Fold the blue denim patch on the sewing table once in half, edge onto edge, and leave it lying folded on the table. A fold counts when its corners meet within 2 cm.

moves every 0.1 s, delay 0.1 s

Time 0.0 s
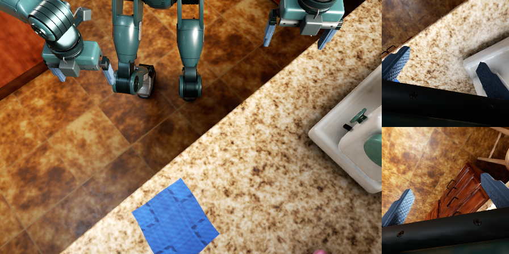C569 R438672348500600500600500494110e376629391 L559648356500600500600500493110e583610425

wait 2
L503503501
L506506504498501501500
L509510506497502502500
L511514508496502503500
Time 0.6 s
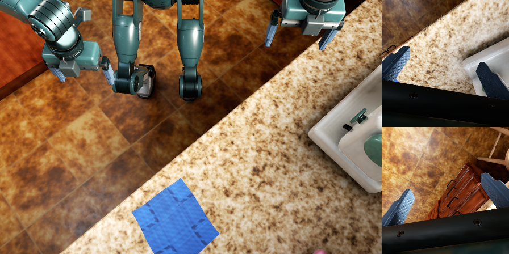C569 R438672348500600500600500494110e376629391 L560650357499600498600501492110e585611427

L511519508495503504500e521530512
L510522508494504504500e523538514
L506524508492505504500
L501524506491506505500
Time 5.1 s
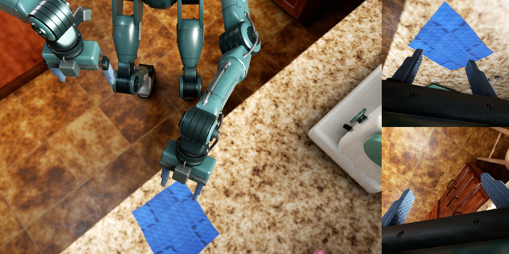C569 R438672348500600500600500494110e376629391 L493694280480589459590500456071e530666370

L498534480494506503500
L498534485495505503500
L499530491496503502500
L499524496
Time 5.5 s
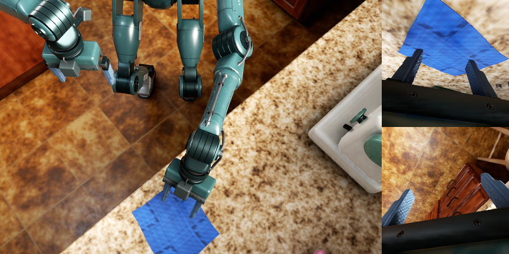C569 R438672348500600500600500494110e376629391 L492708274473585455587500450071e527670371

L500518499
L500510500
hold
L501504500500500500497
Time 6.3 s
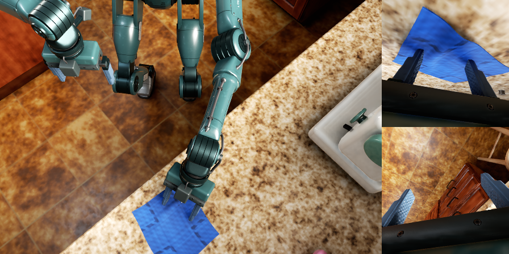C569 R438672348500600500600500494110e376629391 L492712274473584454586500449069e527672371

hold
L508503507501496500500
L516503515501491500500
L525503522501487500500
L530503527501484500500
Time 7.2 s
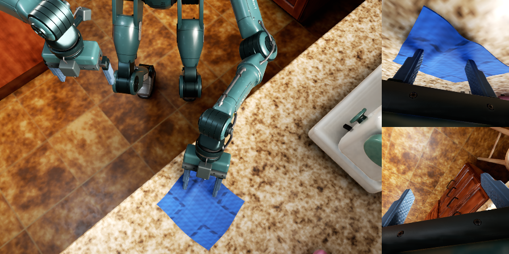C569 R438672348500600500600500494110e376629391 L508712288488584447597500478069e550686380

L525504522502486500500
L519502516501490500500
L511495510501494500500
L504487504502498500490
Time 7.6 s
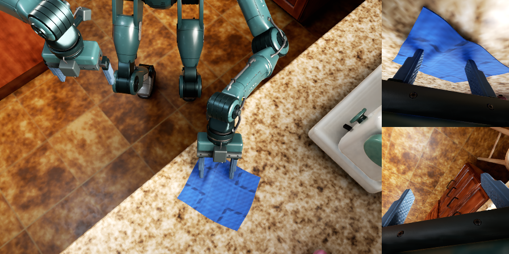C569 R438672348500600500600500494110e376629391 L519712297499584446600500498069e559689386

L496480500505506500500
L491480500508512499483
L487483499509515498500
L483486499509515497487
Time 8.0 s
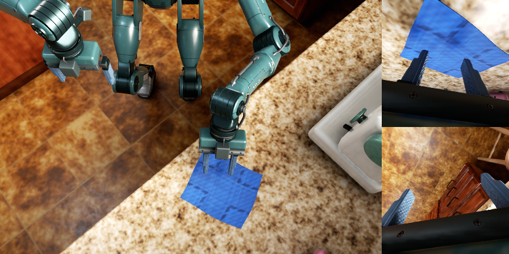C569 R438672348500600500600500494110e376629391 L517705297495588454599499487049e556683381

L480489498510516498500
L479493498510515498494
L480496498509514498500
L482498498507513498500
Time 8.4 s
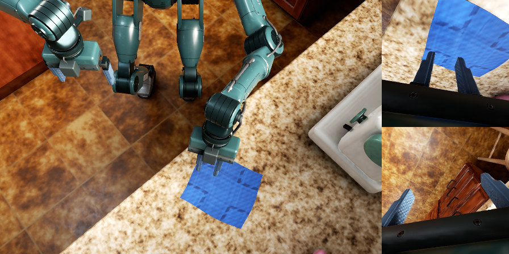C569 R438672348500600500600500494110e376629391 L508700297489594469594499465034e546675375

L490499499504508499500
L496500500
L500500500
hold
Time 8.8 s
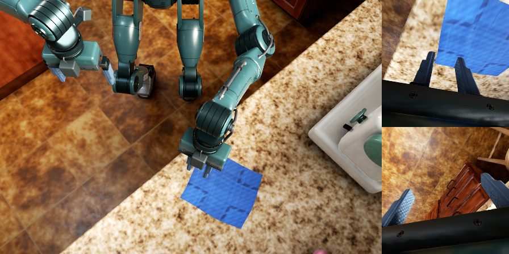C569 R438672348500600500600500494110e376629391 L504700296488596475590500456034e543673374

hold
hold
L501500499
L501501499
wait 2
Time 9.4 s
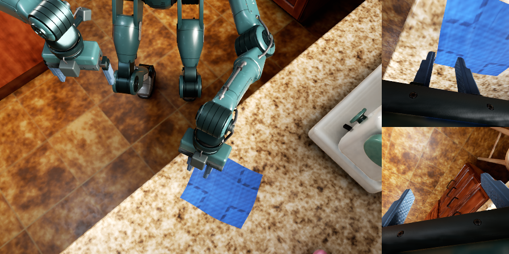C569 R438672348500600500600500494110e376629391 L505700296488596475590500456034e543673374

hold
L500510500496500502500
L499521500492500504500
L500526500492500504500
L499523500493501503500
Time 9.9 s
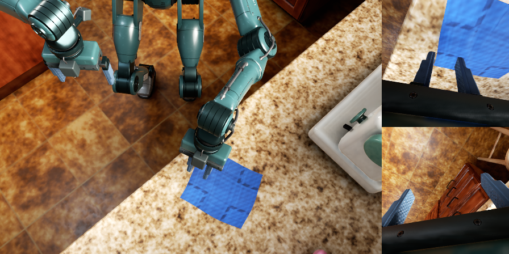C569 R438672348500600500600500494110e376629391 L505706296484594468590500456034e547680377

L499519500496500502500
L500515499499500501489
L500508499
L501505500500500500480
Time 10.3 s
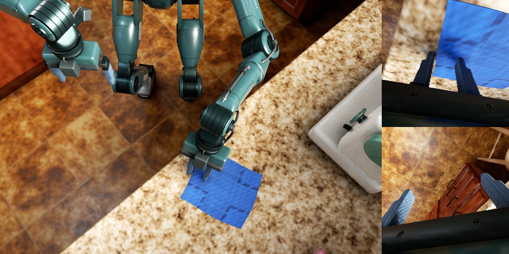C569 R438672348500600500600500494110e376629391 L504713296482591463590500456032e549684379

hold
L500505500501500500493
L501505500501500500494
hold
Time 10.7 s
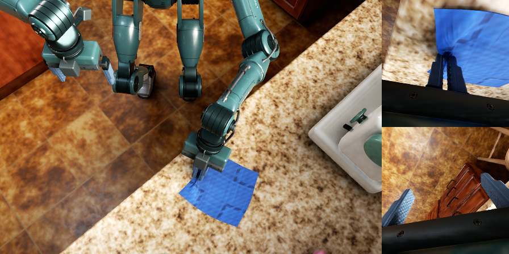C569 R438672348500600500600500494110e376629391 L505713296482591463590500456006e549684379

L501505500
L502505500
hold
hold
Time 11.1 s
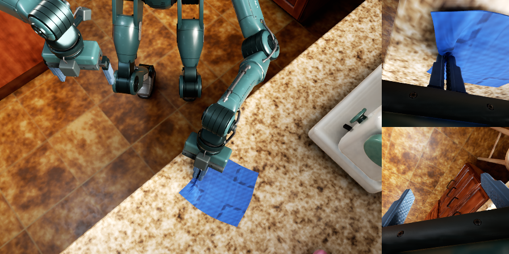C569 R438672348500600500600500494110e376629391 L505713295482591463590500455005e549684379

L501505500501500500495
hold
hold
hold
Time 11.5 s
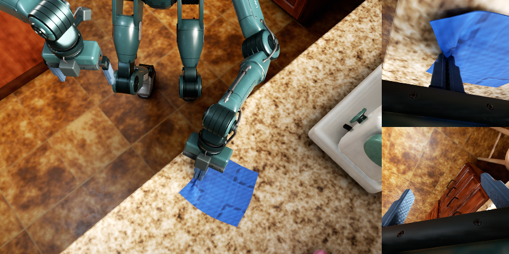C569 R438672348500600500600500494110e376629391 L505713295481591463590500455003e550684379

hold
L501494500
L504483499
L509474496e503482494
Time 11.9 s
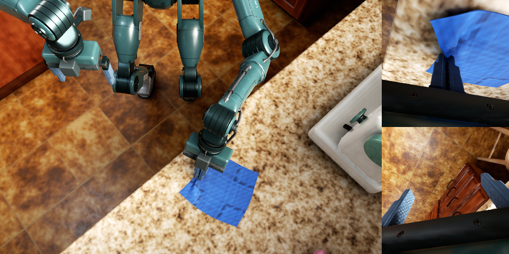C569 R438672348500600500600500494110e376629391 L506711295481591463590500456003e550683379

L515472493
L523477490
L528483487
L531493485
